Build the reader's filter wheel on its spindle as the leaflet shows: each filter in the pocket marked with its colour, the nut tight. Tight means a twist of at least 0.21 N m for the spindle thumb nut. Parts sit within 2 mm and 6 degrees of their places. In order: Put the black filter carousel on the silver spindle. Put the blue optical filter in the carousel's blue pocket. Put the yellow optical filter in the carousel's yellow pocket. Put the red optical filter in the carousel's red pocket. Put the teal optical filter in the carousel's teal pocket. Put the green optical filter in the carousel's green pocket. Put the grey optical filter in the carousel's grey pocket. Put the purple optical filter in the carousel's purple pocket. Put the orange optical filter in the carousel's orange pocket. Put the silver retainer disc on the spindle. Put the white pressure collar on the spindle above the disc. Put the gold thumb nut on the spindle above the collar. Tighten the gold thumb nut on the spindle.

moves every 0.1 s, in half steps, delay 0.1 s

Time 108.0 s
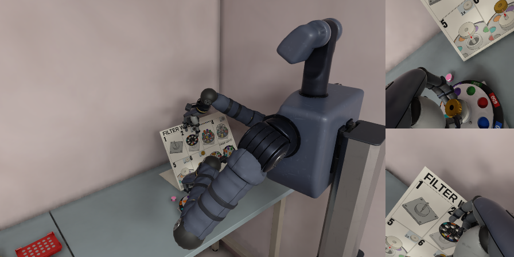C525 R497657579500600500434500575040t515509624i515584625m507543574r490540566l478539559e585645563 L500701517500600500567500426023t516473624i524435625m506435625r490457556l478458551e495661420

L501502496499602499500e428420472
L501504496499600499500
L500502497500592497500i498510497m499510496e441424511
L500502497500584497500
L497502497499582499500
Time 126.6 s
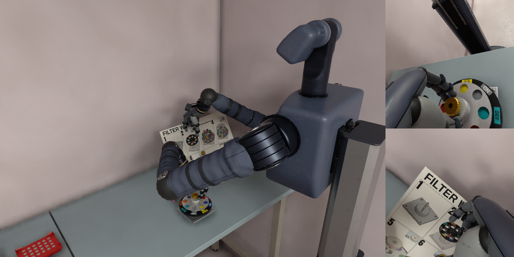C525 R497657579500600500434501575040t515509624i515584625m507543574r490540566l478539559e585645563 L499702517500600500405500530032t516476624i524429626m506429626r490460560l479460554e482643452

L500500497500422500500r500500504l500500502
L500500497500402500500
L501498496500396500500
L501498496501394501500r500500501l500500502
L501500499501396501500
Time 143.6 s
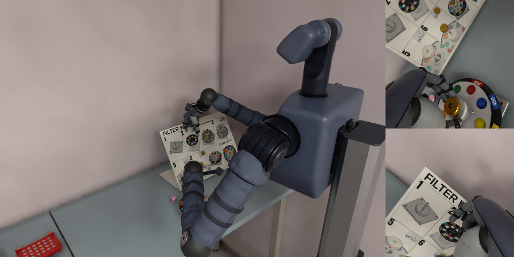C525 R497657578501600500434501575040t515509624i515584625m507543574r490540566l478539559e585645563 L500703516500600500522500402030t515475624i524431625m507430625r491460566l479461560e501665413

L501498501500422503500t503471489i498515495m499515494r500500497l501500497
L501498501499456501500t505472489i498515495r500500497l501499497
Lt505471489i498516496m500513496r500500497
L499498501499502501500l500500498
L500498500499508501500i497516495r500500497l500500498
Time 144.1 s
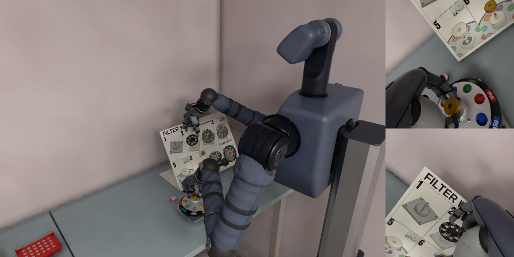C525 R497657579500600500434501575040t515509624i515584625m507543574r490540566l478539559e585645563 L500702516500600500564500423021t514470623i524434625m506434624r490460561l479460555e519674419

L500500500500512500500l500500498
L500500500500514500500
L500500500500522500500t504471488r500499498l500499498
L500500500500534500500
L500500500500548500500
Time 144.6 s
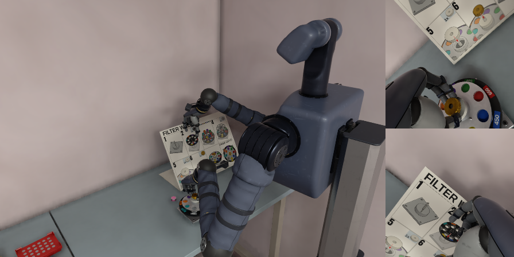C525 R497657579500600500434500575040t515509624i515584625m507543574r490540566l478539559e585645563 L500702516500600500551500414021t516470624i523433625m506435624r490460558l479459552e515673417

L500500500500560500500t502471488r499499499l500499499
L500500500499566499500
L500500500499568499500
L500500500501568499500t500471488r500499499
L500498500501570499500
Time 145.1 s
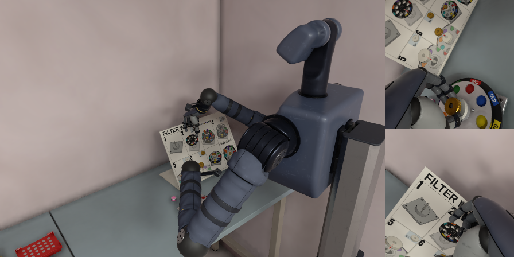C525 R497657579500600500434500575040t515509624i515584625m507543574r490540566l478539559e585645563 L499703516499600499496499400021t518470623i523433625m505435624r490459557l478458551e499663413

L500498500500570500500
L500500500499568499500t499472488r500499499
L503500500499570499500
L503498500500570497500t495473488i499518494
L504498498501570499500
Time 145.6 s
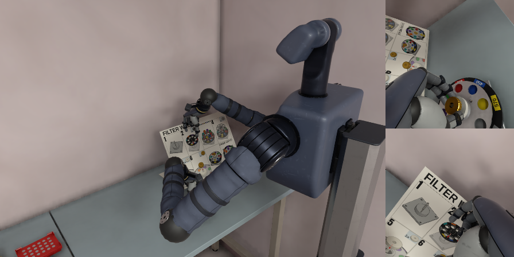C525 R497657579501600500434501575040t515509624i515584625m507543574r490540566l478539559e585645563 L499703517499600500437499423020t521469623i523432625m505436624r490457556l478458551e487654420

L501498499500570500500t493473489m501510496
L501498499500570500500
L501498499500570500500
L501498499499566501500
L503500497497558500500t491473488
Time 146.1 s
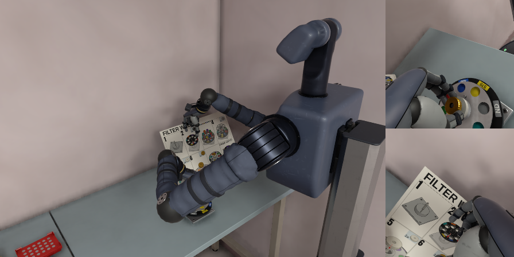C525 R497657579500600500434501575040t515509624i515584625m507543574r490540566l478539559e585645563 L499702517500600500403500476020t522469623i524432625m505435624r490457556l478458551e483650435

L500498497500540500500
L499498499500518500500t489473488i498516495
Li498513496m500513495
hold
hold
Lt493481493i499510497m501510496
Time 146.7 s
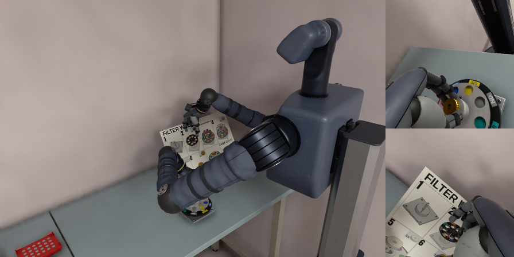C525 R497657578500600500434500575040t515509624i515584625m507543574r490540566l478539559e585645563 L499703516500600500400500499019t520468623i524435625m505433625r490457556l478458551e483648443

Lt497495498i500503499m501503499
Lt500501500i500499500m500499500
Lt500502500i500498500m500498500
Lt499503500i500497500m500497500
hold
Li499499500
Lm500501500
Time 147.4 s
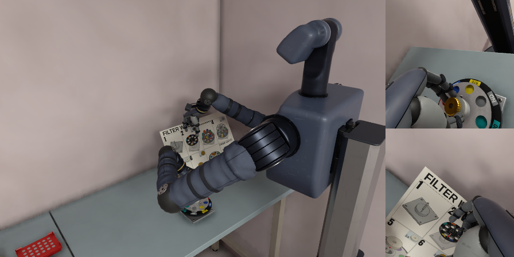C525 R497657579500600500434501575040t515509624i515584625m507543574r490540566l478539559e585645563 L499702517500600500400500499027t520472623i524430625m505430625r490457556l478458551e483648444

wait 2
L501500499500480500500
L500500500500458500500
L501500499501432501500
L500500497501410501500
L501500496500398500500
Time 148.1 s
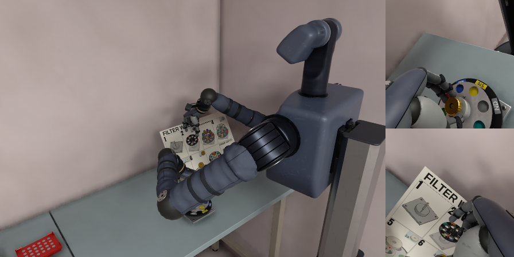C525 R497657579500600500434501575040t515509624i515584625m507543574r490540566l478539559e585645563 L499702517499600500405499470027t520472623i524430625m505431625r490457556l478458551e483650436

L503500497500396500500t499501500i500502500r500500501
L501500499501398501500
L503500500501398501500e543532442
L503500500501398501500
L503500500501396501500t496501501i500499500m501500500r500502510l501503509
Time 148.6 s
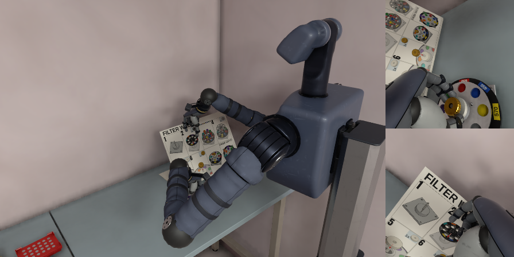C525 R497657579500600500434501575040t515509624i515584625m507543574r490540566l478539559e585645563 L499702516500600499461499408028t519473623i524431625m505430625r490457556l478458551e490657416

L501500501501396501500t496497500i500502500m501503499r500502509l501503508e596566505
L501500501501400501500t498489498i499506499m500507498r500501505l500501504
L501500501500420503500t501479494i499512497m500512496r500500497l500499498
L501500501499444501500t503471488i498516495m499515494r500500497
Lt505472489r500500497l501499498
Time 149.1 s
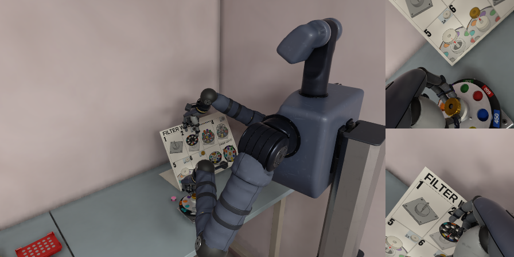C525 R497657579500600500434501575040t515509624i515584625m507543574r490540566l478539559e585644563 L500702516500600501555500417022t514471623i524434625m506433624r490459563l479460557e513672417

L500500500499496501500t507471488i497515495m499516494r500500497l501499498
L499500499499506501500t509471488l500499498
L499500499499508501500r500499497l500500498
L499500499500512500500r500499497l500500498
L499500499500516500500
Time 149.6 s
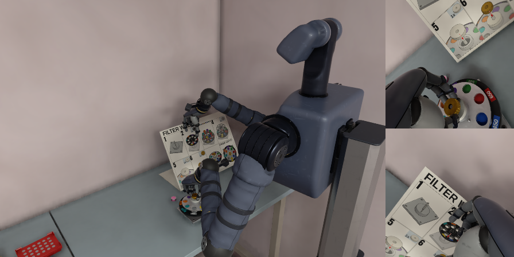C525 R497657579500600500434500575040t515509624i515584625m507543574r490540566l478539559e585644563 L500702517500600500562500421020t513470623i524435625m505434625r490459559l479459554e516673418

L499500499500524500500
L499500499500534500500t507471488r499499499l500499499
L500500500500548500500
L500500500500558500500
L500500500499562499500i498517495m501512495r500499499
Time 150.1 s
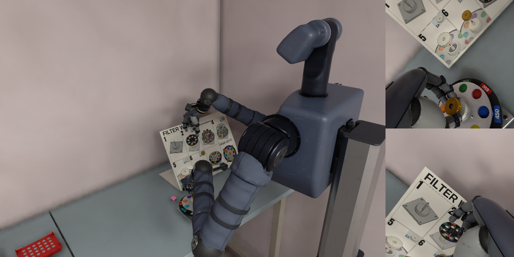C525 R497657579500600500434500575040t515509624i515584625m507543574r490540566l478539559e585644563 L500702516499600500537500407020t518470623i523434625m505436624r490458556l478458552e507668414

L503500500499562499500t499471488
L506500500501556499500t495471488i498518494m501510496
L506500500501546499500t491472488i498519493
L507498498500528497500
Lt489472488m501508496
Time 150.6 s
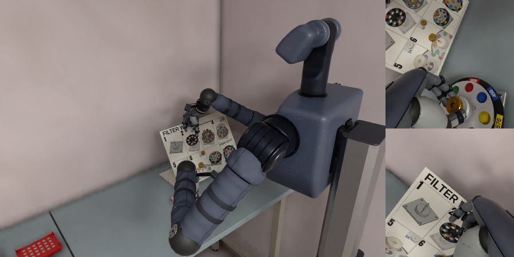C525 R496657579501600500434501575040t515509624i515584625m507543574r490540566l478539559e585645563 L499702516499600500490500401018t526469623i522432625m505438624r490457556l478458551e493659413

Lt488472489
L507500498500502500500t487472488
hold
Lt485472488i499519494
L501500499500500500500
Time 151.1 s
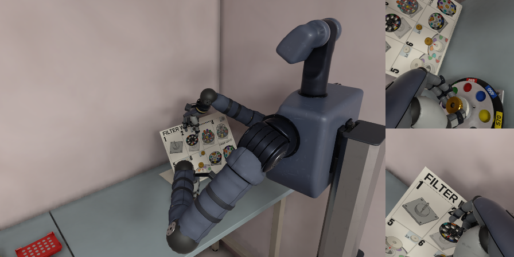C525 R497657579501600500434501575040t515509624i515584625m507543574r490540566l478539559e585644563 L499702516499600500482500402019t525469623i522432625m505437624r490457556l478458551e492658414

Lt485472488
hold
L501500501t484472487i499519494
Lt496474489
Lt514479492i498520494m499512495
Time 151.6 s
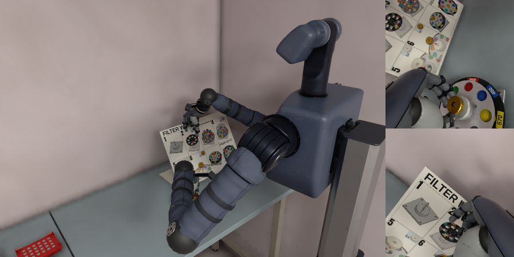C525 R497657579501600500434501575040t515509624i515584625m507543574r490540566l478539559e585644563 L498702517499600501483501401015t507465622i523432625m506438624r490457556l478458551e492658414

Lt514489497
L507500490m499511496
Lt510493497m499510496
Lt510504502i497510497m500504499r500501502l500500501
Lt508519506i499499499m500493501r500502506l501502506
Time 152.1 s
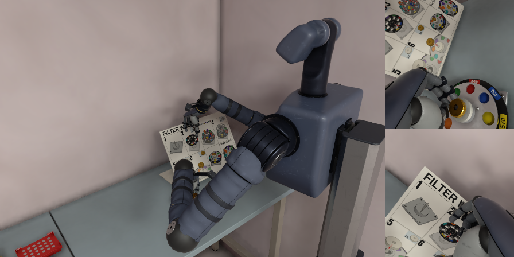C525 R496657579501600500434501575040t515509624i515584625m507543574r490540566l478539559e585644563 L498702518499600501482501402000t505448615i525437625m506441624r490457556l478458551e492658414

Lt506528508i500493500m500488502l501502507
Lt507530508i500492500r500501508
Lt509532509r500501505l500501504
Lt513530507i500498500r500501503l500500502
Lt511517503r500500501l500500501
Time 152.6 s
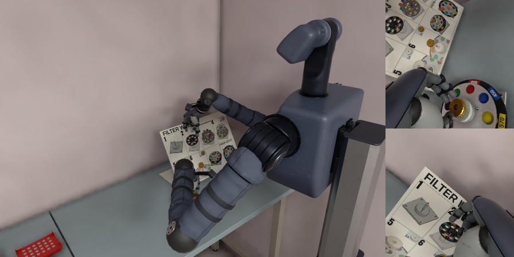C525 R497657579500600500434501575040t515509624i515584625m507543574r490540566l478539559e585644563 L498701517499600501482501402019t507464619i524430625m506430625r490459564l479460558e492658414

Lt502499500
Lt498491500m500501500
hold
Lt498494500
hold
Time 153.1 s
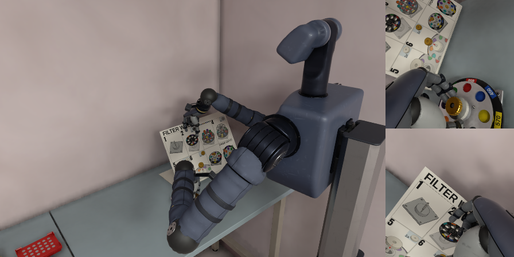C525 R497657579500600500434501575040t515509624i515584625m507543574r490540566l478539559e585644563 L499702516499600500482500402034t516479625i524429625m506430626r490460566l479461560e492658414

L500500500500496500500m500499500
L503500500500484500500
L507500498499464499500
L507500498500442500500
L504500498500424500500t500499500m500501500
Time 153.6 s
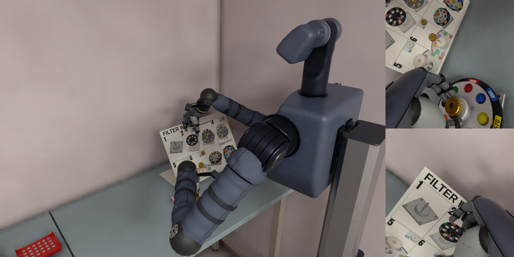C525 R497657579501600500434501575040t515509624i515584625m507543574r490540566l478539559e585644563 L499702516500600500496500400032t515476625i524429625m506429626r490460566l479461560e495660413

L501498501500418500500t501492499i499503500m500504499r500500499l500500499
L501498501499422501500t500495500i500504501m500506500r500500501l500501500
L501500501499438501500t500495500i500509500
L501502501499460501500t500498500i500501500m500501500r500500501
Lt502484496i499505498m500507497r500500498l501499498
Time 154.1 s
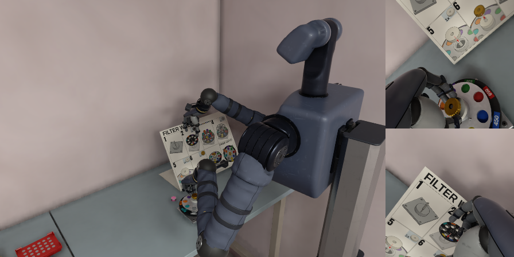C525 R497657579500600500434501575040t515509624i515584625m507543574r490540566l478539559e585644563 L500702517501600500559500419025t515473625i524433626m506432626r490460566l478461560e513672418

L500502497499500501500t504472489i498509496m500513494r500500497
L499500499500508500500i498511496r500500497l501499497
L500500500500510500500t503477492i498511497m499514495r500500497l501500497
L500500500500512500500t501478492r500500497
L500500500500518500500m499513495r500500497l500500498
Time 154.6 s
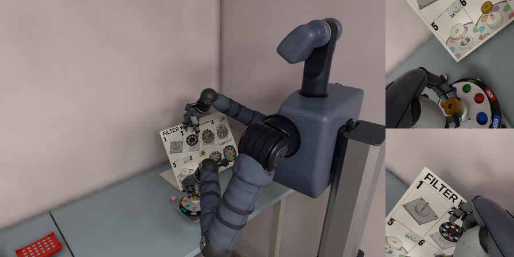C525 R497657579500600500434500575040t515509624i515584625m507543574r490540566l478539559e585644563 L500702516500600500561500421022t517470624i524433625m506433625r490460563l479460556e515672418

L499500499500526500500r500500497l500500498
L499500499500534500500
L499500499500544500500t500475491i499512497m500513495r500499497l500499498
L499500499500550500500t499472489i498514496m501514494l500499498
L499500499500554500500t497470487i498516495m501515494
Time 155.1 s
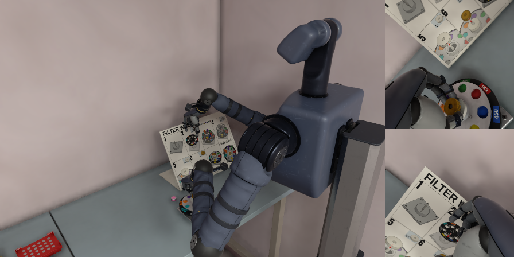C525 R497657579500600500434500575040t515509624i515584625m507543574r490540566l478539559e585644563 L500702516500600500537500407021t520469624i523433625m505434625r490460559l479460553e507668415

L500500500501554499500t494470487r500499498l500499499
L501500501500548497500t493470487l500499499
L504498501499538499500t492470487r499499499
L506498500500520500500
Lt489470486i498518494m501511495r499498499
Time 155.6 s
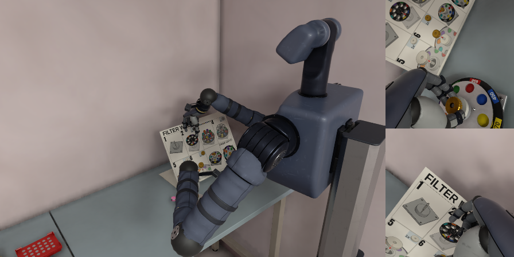C525 R496657579501600500434501575040t515509624i515584625m507543574r490540566l478539559e585645563 L499703516500600500497500400019t524469624i523433625m505437624r490458556l478459551e494660413

hold
Lt488470486
hold
Lt486470486i499518494
L503498500500500500500
Lt485470486
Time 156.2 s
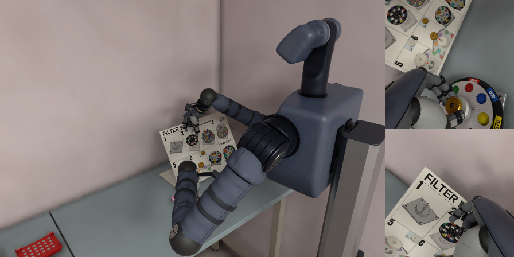C525 R496657579501600500434501575040t515509624i515584625m507543574r490540566l478539559e585644563 L499703516499600500493500400019t523469624i523432625m505437624r490457556l478458551e494659413

hold
hold
L500500500500500500500
Lt487470486i498517495
hold
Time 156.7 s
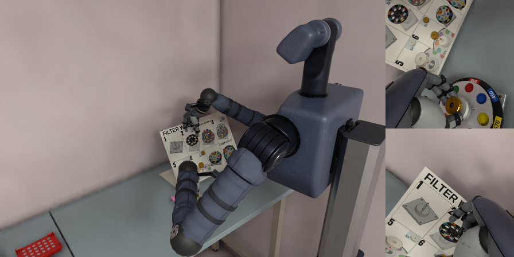C525 R497657579501600500434501575040t515509624i515584625m507543574r490540566l478539559e585644563 L499703516500600500495500400020t520469624i524432625m506436624r490457556l478458551e494660413

hold
Lt506481493i496518494
Lt515491498i496516495m499512495
Li497515495
Lt514493499i497515495m498512495
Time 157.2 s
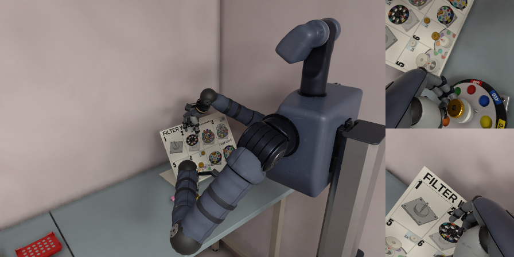C525 R497657579501600499434501575040t515509624i515584625m507543574r490540566l478539559e585644563 L499702518499600500494500400000t503446614i524438625m507441623r490457556l478458551e494660414

Lt510493499
Lt507504503i498509497m499506497r500502502l500500501
Lt504521507i500499500m501495501r500501503l501501503
Lt510532509i500493501m501489502r500501506l501502507
Lt511536509i500492500r500501505l501502507
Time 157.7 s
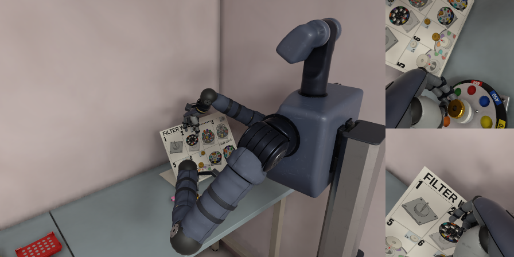C525 R497657579500600500434501575040t515509624i515584625m507543574r490540566l478539559e585644563 L499702518499600501494501400000t504445614i523437625m506439625r490458557l478459552e494660414

Lt513537509m500493501
Lt512533507i500498500m500498500r500500502l500500502
Lt513524504m500500499r500500502l500500501
Lt501498501r500500502
Lt497489500r500500502
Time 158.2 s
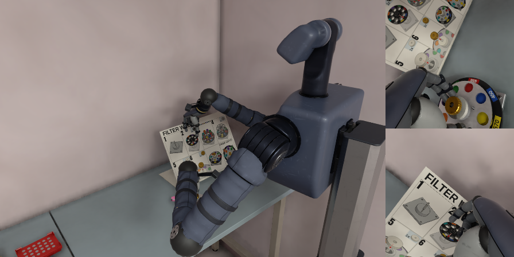C525 R497657578500600500434500575040t515509624i515584625m507543574r490540566l478539559e585645563 L499702516499600500494500400044t518489625i523429626m507429626r490459563l478461559e494660413

Lt495487499
Lr500501501
Lr500501501
Lt500505500i500494500m500494500
L504498501
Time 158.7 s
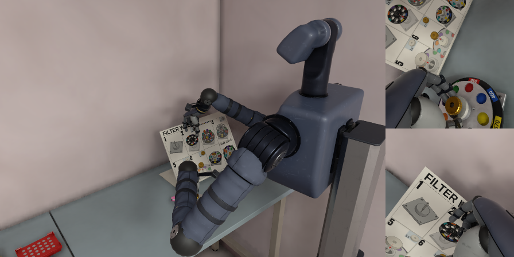C525 R497657579500600500434500575040t515509624i515584625m507543574r490540566l478539559e585644563 L499703516499600500494500400033t515477624i523430626m506430625r490460566l478461559e494659413

L506494500
L506482500
L501468499500498500500
L501456493500492500500
L502448486500482500500t500505500i500496500m500495500
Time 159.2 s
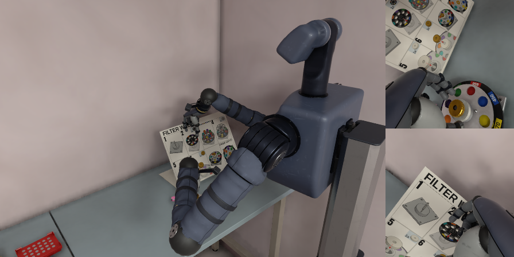C525 R497657579500600500434500575040t515509624i515584625m507543574r490540566l478539559e585644563 L500698516499600500495500400044t515483625i523424626m507424625r490460566l478461559e493659413

L503438479500462500500t500513500i500487500m500487500
L506432473499448499500
L506436473500452500500
L506450479500464500500
L502474489499480499500
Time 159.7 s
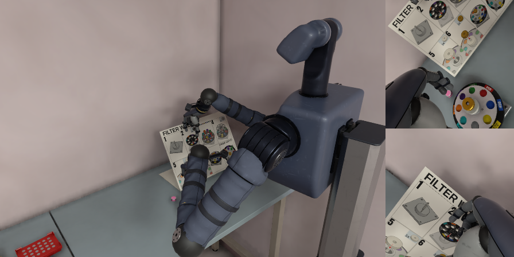C525 R497657579500600500434501575040t515509624i515584625m507543574r490540566l478539559e585644563 L501681510500600501531501405069t515495625i523411626m507411625r490460566l478461559e495660412

hold
hold
hold
hold
hold
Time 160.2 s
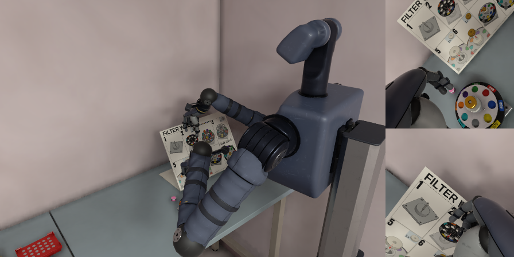C525 R497657579501600500434501575040t515509624i515584625m507543574r490540566l478539559e585644563 L501679509500600500536500407070t515496625i523411626m507411625r490460566l478461559e496661413

hold
hold
hold
hold
hold
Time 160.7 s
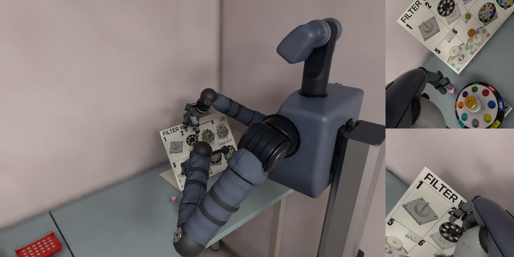C525 R497657579500600500434501575040t515509624i515584625m507543574r490540566l478539559e585644563 L501679509500600500536500407070t515496625i523411626m507411625r490460566l478461559e496661413

done
